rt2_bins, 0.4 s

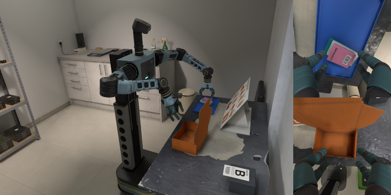R 420 -216 227, 41 14 -90, 6 -99 -12, 69, tips 18 -43 131, 19 43 131, -19 43 131, -19 -43 131. L 438 424 79, 0 0 -100, -97 -26 0, 71, tips 19 43 131, 19 -43 131, -19 -43 131, -19 43 131. Base. Camera 837 -1269 856, -46 79 -41, 87 48 -7

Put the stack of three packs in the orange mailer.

0 128 128 128 128 128 128 98 128 128 128 128 128 128 128 128 128 128 128 128 127 128 131 128 128 231 93 128 128 128 128 128 128 128 128 128 128 128 128 128 128 128
